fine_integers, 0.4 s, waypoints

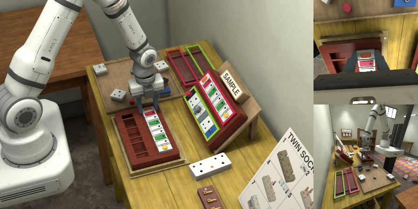R 458 149 60, 0 1 -100, 100 0 0, 42. Base. Camera 177 -1162 1225, 18 74 -65, 96 -28 -6
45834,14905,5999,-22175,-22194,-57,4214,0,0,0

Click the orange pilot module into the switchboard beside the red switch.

45829,14922,4621,-22206,-22227,-12,3224,10,3,-3
